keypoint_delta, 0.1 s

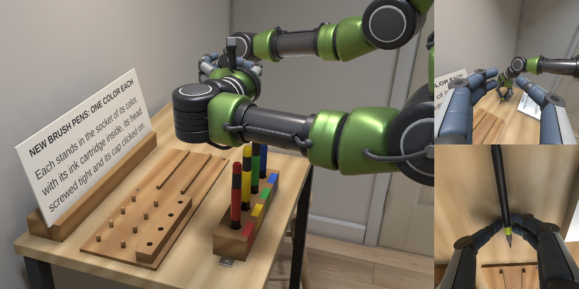R 3 576 1164, -1 100 -1, 95 0 -33, 13, tips 0 -15 145, 12 15 146, -12 16 146. L 21 314 920, -10 0 100, 100 0 10, 30, tips 0 24 145, 12 -23 147, -12 -23 147. Base. Camera 585, 0 47 88, 100 -1 0

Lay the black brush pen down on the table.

R500500500494500502507500497t500495501i500503501m500501500 L500500500496500500505500501t500500500i500500500m500500500 B500500500
